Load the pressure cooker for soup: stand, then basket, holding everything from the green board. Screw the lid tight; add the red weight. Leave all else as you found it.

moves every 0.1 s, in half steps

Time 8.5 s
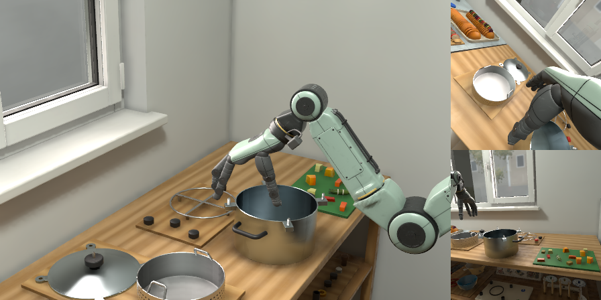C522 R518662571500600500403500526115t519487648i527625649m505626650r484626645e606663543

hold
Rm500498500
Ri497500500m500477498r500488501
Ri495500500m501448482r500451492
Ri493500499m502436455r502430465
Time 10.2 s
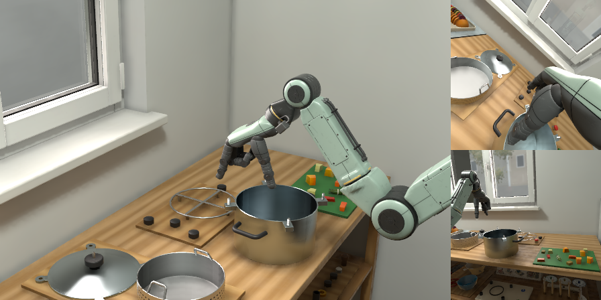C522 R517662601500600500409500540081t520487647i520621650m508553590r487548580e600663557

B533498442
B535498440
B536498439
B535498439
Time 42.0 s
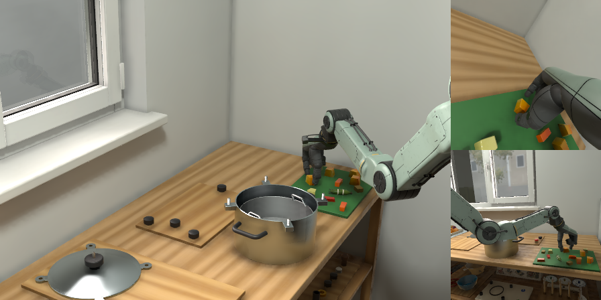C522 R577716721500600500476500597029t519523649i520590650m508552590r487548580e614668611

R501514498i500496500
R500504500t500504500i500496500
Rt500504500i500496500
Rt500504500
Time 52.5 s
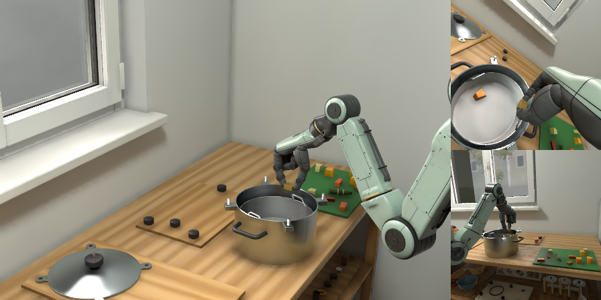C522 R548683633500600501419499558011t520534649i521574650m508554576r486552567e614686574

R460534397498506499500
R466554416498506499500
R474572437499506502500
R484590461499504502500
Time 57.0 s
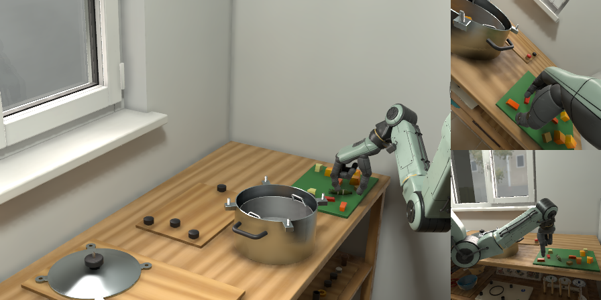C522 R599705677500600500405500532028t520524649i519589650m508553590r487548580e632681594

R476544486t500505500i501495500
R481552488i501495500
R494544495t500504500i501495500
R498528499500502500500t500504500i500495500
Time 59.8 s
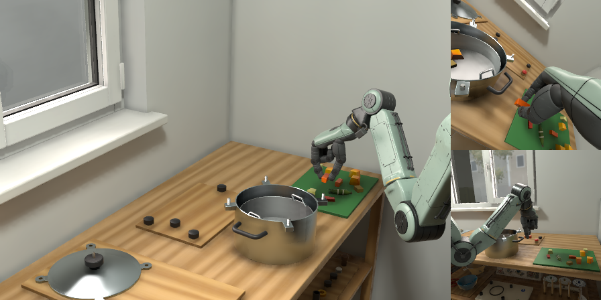C522 R576686661501600500414500551004t520539648i522570650m508554576r487551568e624683587

R403468426499524502500
R405478427499522502500
R407488431499522502500
R408496433500522500500
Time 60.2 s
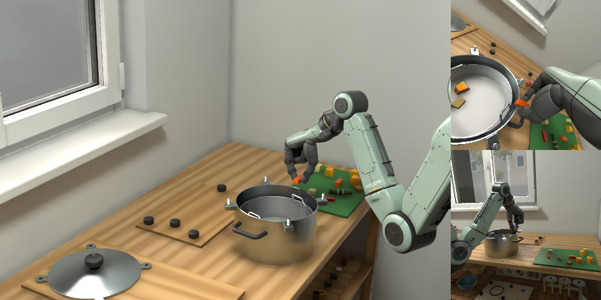C522 R555682645500600500425500566004t520539648i522570650m508554576r487552568e615685579

R409508432500520500500
R409522432499520502500
R417544438499518502500
R431566447499516502500
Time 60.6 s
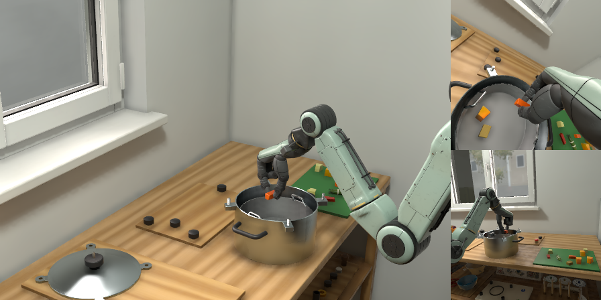C522 R536689631500600500435500576004t520539648i522570650m508554576r487552568e609686570

R452584462499514502500
R472594479500510500500
R488586492500506500500
R498562499
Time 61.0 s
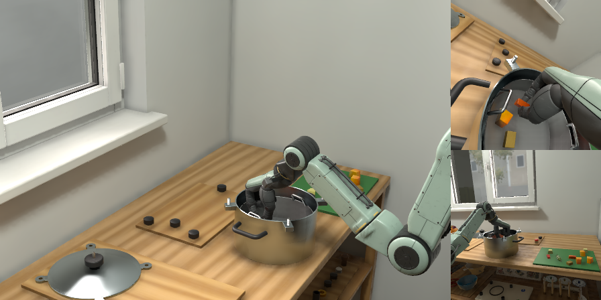C522 R530708626501600500441501581004t520539648i522570650m508554576r487552568e614689562

R502534501
R502514501
hold
hold
Rt501507498i500493498
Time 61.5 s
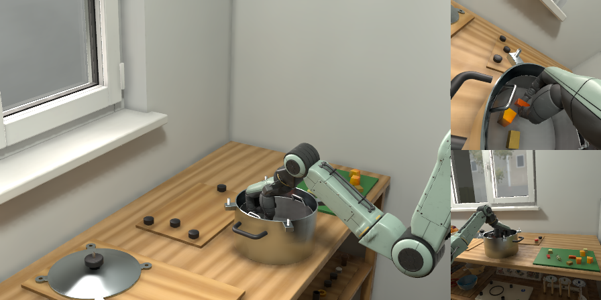C522 R530711626500600500441500581004t520539648i522570650m508554576r487552568e616689561

R500502500t500502499i500498499
Rt500499500i501500500
Ri500501500
Rt500499500i500501500
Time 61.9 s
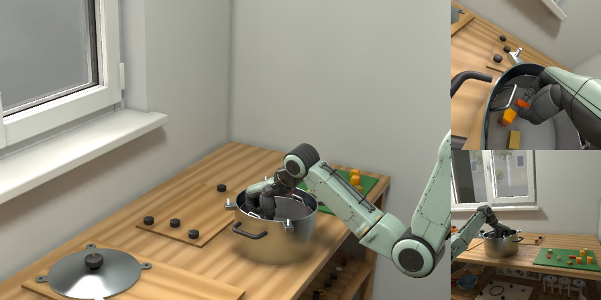C522 R530711626500600500441500581006t519538648i522572650m508554576r487552568e616689561

R500494500
R500474500t501497500i500503500
R502448501t500494500i499508500m500499503r500498503
R505418507t500491500i498511500m500500505r500499506
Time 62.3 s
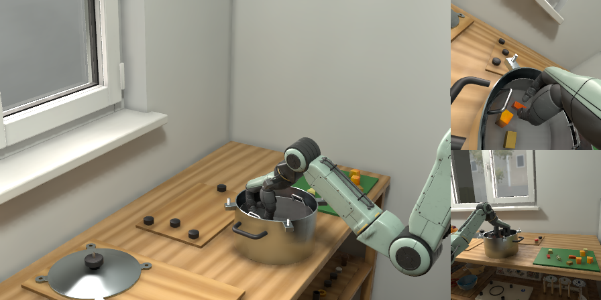C522 R530705626500600500441500581010t520535648i521575650m508553577r487551568e614689562

R511398514500496500500t500491500i498510500m500497507r500499506
R524398532500494500500t500495500m500499508r500499507
R539410551498494499500m500501505r500499505
R554434570498492499500m500502504r500498505
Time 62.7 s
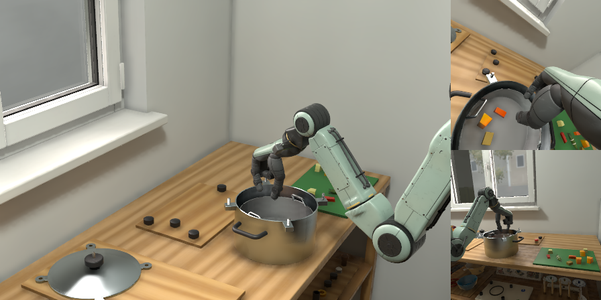C522 R535684633500600500438500578023t519527648i520585650m508552585r487550577e606685572

R567460585500492500500m500500503
R575484596500492500500m500500503
R579502601501490498500
R579518601501490498500
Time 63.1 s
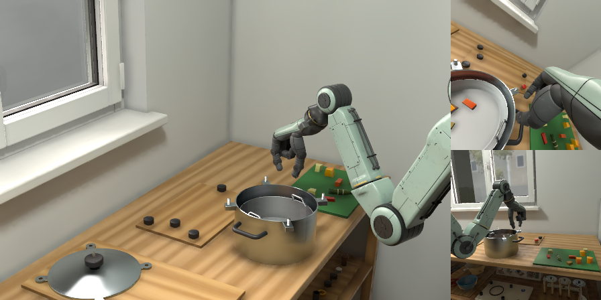C522 R551679654500600500432500574023t519527648i520586650m508552589r487548579e609682584

R577528600500490500500m500500501
R576536597500490500500
R576538597502490501500
R575538596503490499500
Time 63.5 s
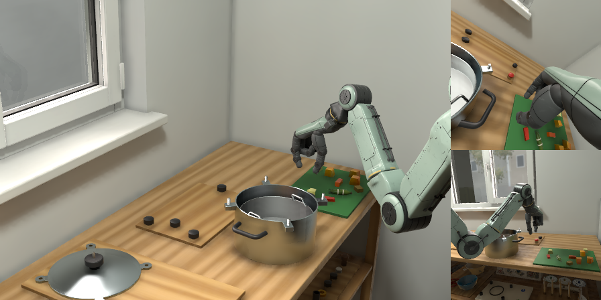C522 R568686675500600499426500568023t519527648i520586650m508552589r487548579e617680594

R575540596503490499500
R575540596502490501500
R575540596502492501500
R574540593503494499500
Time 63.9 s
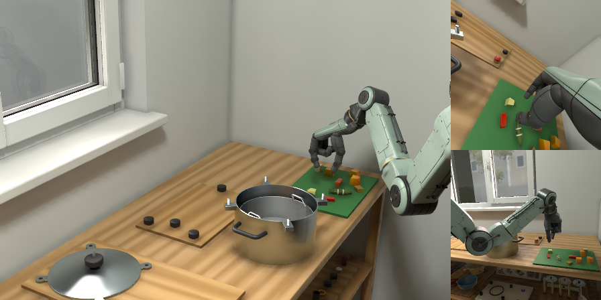C522 R585695697499600499421500562023t519527648i520586650m508552589r487548579e624674605

R570538592503494499500
R565534584503494499500
R557530574503496499500
R540522554501498498500
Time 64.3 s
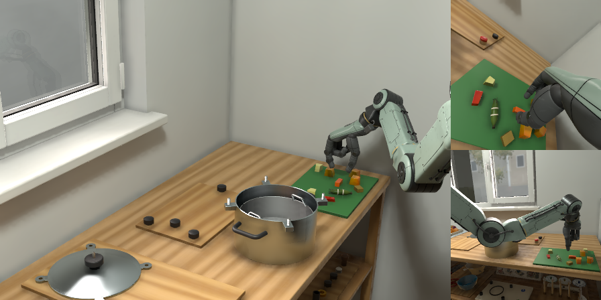C522 R600703716499600499419500558023t519527648i520586650m508552589r487548579e631664618

R524512532501498498500
R508506515
R501502503503500499500
hold
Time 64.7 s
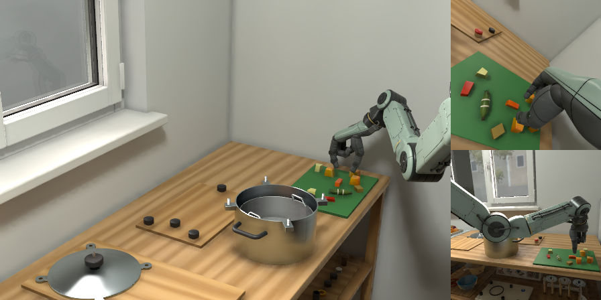C522 R603705720500600499418500557023t519527648i520586650m508552589r487548579e632660622

R498500499
hold
hold
R486522497500502500500t500503500i500496500
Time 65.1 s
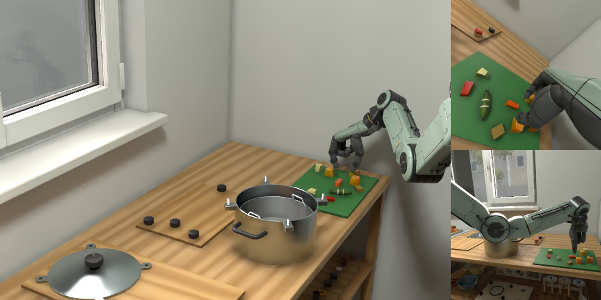C522 R603705720500600500418500558023t519527648i520585650m508552589r487548579e632661622

R474544494500504500500t500504500i500494500
R479552494500504500500t500504500i501494500
R490546497500504500500t500504500i501494500
R498528499t500503500i501494500
